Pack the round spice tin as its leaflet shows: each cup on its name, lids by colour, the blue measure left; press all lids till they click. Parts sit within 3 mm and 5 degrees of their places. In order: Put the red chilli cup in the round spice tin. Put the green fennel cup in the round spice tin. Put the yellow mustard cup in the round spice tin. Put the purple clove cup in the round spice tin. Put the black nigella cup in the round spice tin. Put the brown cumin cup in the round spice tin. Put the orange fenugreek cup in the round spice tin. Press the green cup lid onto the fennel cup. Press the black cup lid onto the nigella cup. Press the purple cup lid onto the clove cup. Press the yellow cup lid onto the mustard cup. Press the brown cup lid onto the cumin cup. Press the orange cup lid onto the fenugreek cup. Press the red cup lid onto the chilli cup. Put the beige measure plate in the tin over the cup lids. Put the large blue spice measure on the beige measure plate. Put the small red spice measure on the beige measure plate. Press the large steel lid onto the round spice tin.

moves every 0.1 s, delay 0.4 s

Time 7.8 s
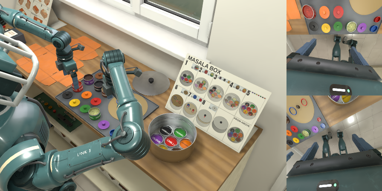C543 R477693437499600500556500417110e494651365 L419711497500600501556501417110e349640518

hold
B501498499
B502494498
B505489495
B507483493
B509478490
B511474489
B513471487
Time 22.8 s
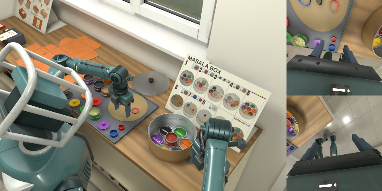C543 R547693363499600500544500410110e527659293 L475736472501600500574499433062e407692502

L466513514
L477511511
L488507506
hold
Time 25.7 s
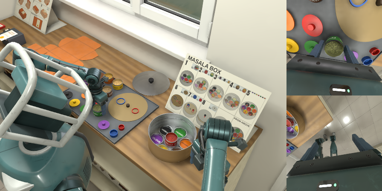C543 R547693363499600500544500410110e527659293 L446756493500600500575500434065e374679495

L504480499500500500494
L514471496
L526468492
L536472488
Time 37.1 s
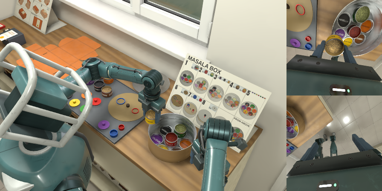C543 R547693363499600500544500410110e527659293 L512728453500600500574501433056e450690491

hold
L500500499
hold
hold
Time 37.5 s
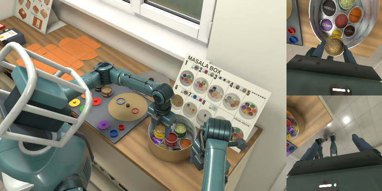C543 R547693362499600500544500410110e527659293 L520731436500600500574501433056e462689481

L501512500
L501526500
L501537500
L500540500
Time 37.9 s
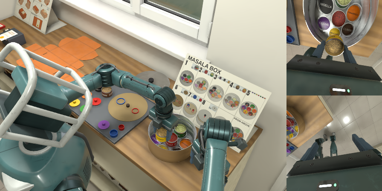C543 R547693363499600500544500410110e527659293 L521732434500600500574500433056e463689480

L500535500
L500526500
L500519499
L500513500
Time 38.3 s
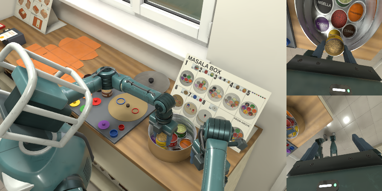C543 R547693363499600500544500410110e527659293 L522739434500600500574500433056e463694480

L500509500
L500506500e499499501
hold
L500500500
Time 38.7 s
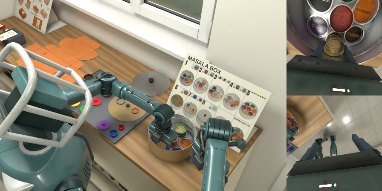C543 R547693363499600500544500410110e527659293 L522754434500600500574501433056e462701479

hold
hold
L500500500499500500510
L500500500500500500506
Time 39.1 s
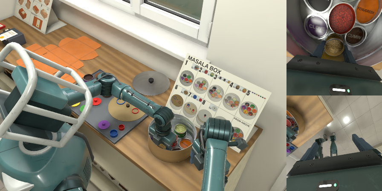C543 R547693363499600500544500410110e527659293 L522757434500600500574500433056e462701479

L500500500500500500500
hold
L500492500
L500478500
L500464500
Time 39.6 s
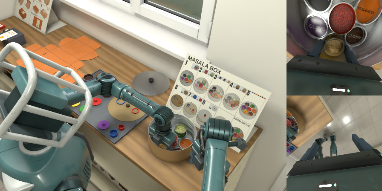C543 R547693363499600500544500410110e527659293 L522757435500600500574500433065e462701479

L500454501
L496455505500501500500
L490463511500503500500
L482475522500506500500
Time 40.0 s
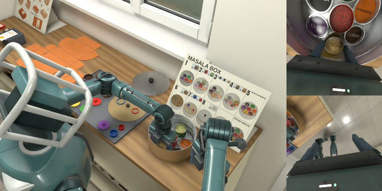C543 R547693363499600500544500410110e527659293 L522753434500600500574500433062e462699479

L474486533500509501500e472490524
L468495539500510501500
L466500541500510500500
L466503542500510500500
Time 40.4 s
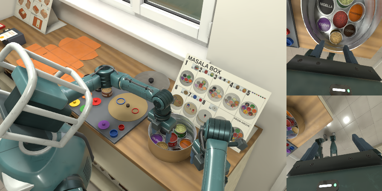C543 R547693362499600500544500410110e527659293 L520734437500600500573499432062e461691482

L466504542501511500500
L465505542501511501500
L465504542500510501500
L466504542500510500500
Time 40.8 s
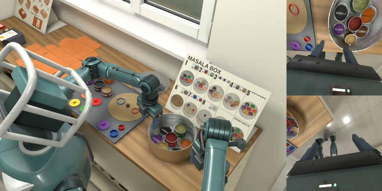C543 R547693363499600500544500410110e527659293 L506731453500600500562499422062e445689493

L466504542500511500500
L466504542500511501500
L466504542501510501500
L466504542501510500500
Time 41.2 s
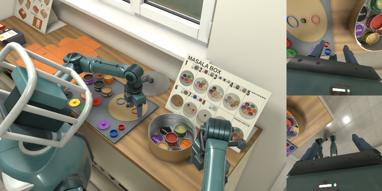C543 R547693363499600500544500410110e527659293 L491732471500600500549500413062e423689501

L466504542500511500500
L466503542500511500500
L466504542500511500500
L465504542501511500500
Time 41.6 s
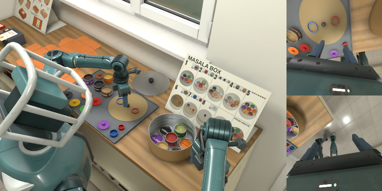C543 R547693363499600500544500410110e527659293 L476734490500600500534500406062e402687502

L465504542501511500500
L466504542500511501500
L466504542500510501500
L466505542501510500500
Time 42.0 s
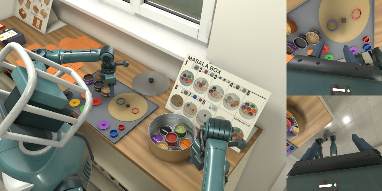C543 R547693363499600500544500410110e527659293 L460736508500600499518499402062e386684499

L466507542501511500500
L467509540501511500500
L468512539500510500500
L472513533500509501500
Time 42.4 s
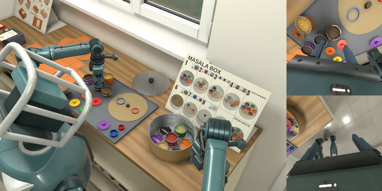C543 R547693363499600500544500410110e527659293 L445738527500600499503499400062e377681496

L480513525501507501500
L488509515501505500500
hold
hold
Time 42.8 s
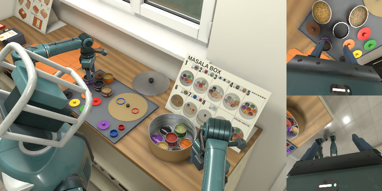C543 R547693363499600500544500410110e527659293 L430741544500600499487499401062e375680495

L501500500
hold
hold
L501512499500500500504
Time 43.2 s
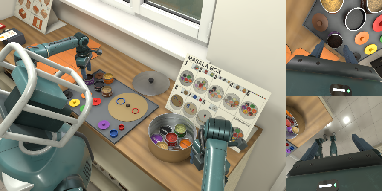C543 R547693363499600500544500410110e527659293 L424745552500600500479500402062e376680495

L501523498
L501523499
L500517500
L500511500
L500506500
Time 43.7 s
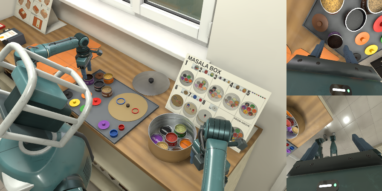C543 R547693363499600500544500410110e527659293 L424746552500600500479500402062e376681495

hold
hold
hold
L500500500500500500485
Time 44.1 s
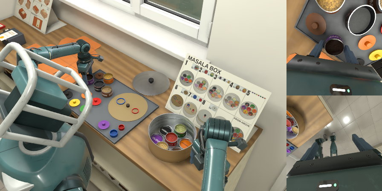C543 R547693363499600500544500410110e527659293 L424755551500600500479500402066e377682496

hold
hold
hold
hold
hold
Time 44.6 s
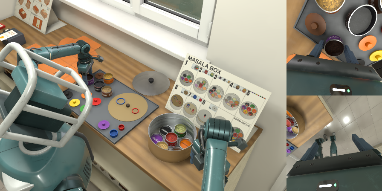C543 R547693363499600500544500410110e527659293 L424756551500600500479500402061e378682496

L500492500500500500494
L500479500
L503466497
L509459491
L516461482
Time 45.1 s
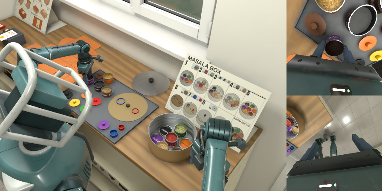C543 R547693363499600500544500410110e527659293 L424756551500600500479500402055e378682496

L524468473
L530477467
L534485463
L536492461
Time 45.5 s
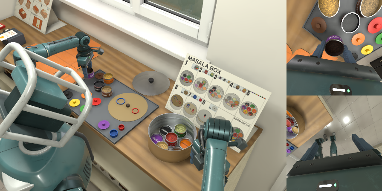C543 R547693363499600500544500410110e527659293 L427740548500600500479500402055e375680495

L536496460
L536498461
L536499461
L536499461
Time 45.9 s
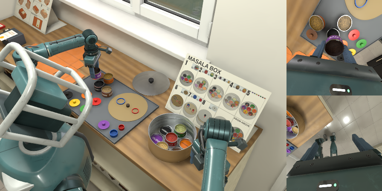C543 R547693363499600500544500410110e527659293 L440731534500600501479500402055e376680495

L536499460
L536499460e531508508
L536498460
L535498461
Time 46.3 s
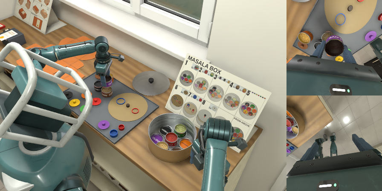C543 R547693363499600500544500410110e527659293 L456731516500600500479500402055e383683498

L535499461
L536499461
L536499461
L535499461e545505495
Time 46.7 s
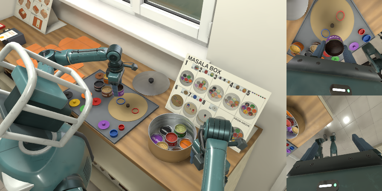C543 R547693363499600500544500410110e527658293 L471730501500600501479500402055e397687502

L535499461e545503492
L536499460e547504488
L536499460e546503485
L535501461e544497483
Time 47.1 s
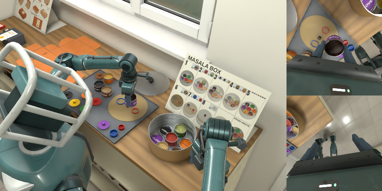C543 R547693363499600500544500410110e527659293 L488730482499600500479500402055e416691502

L534502463e539491483
L528504469
L521506477
L513505486
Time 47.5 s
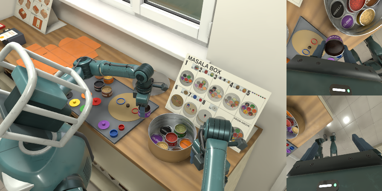C543 R547693363499600500544500410110e527659293 L504730464499600500479500402055e437693497

L505503494
hold
hold
L500499500
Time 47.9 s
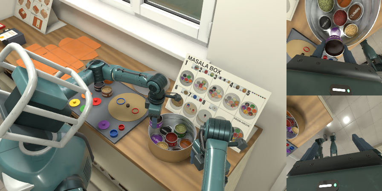C543 R547693362499600500544500410110e527659293 L515731453499600500479500402055e452691489

hold
L500501500
L501512500
L501525500
L501535500
L500539500
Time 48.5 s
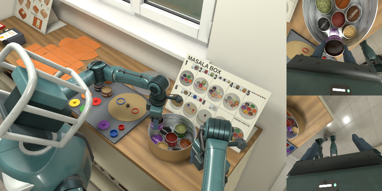C543 R547693363499600500544500410110e527659293 L516732451500600500479500402055e453691488

L499535500
L500527500
L500519500
L500513500
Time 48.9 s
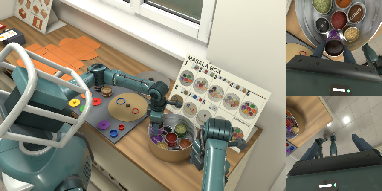C543 R547693363499600500544500410110e527659293 L517739451500600500479500402055e453696488

L500509500
L500506500
hold
hold
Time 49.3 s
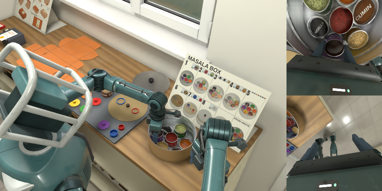C543 R547693363499600500544500410110e527659293 L517754451500600500479500402055e451702487

hold
L500500500499500500510
L500500500499500500506
hold
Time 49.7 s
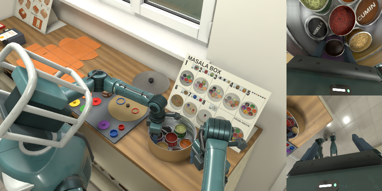C543 R547693363499600500544500410110e527659293 L517757451500600501479500402055e451703487

hold
L500492500e501493501
L500478500e501487503
L500463500e503483503
L500453500e505480502
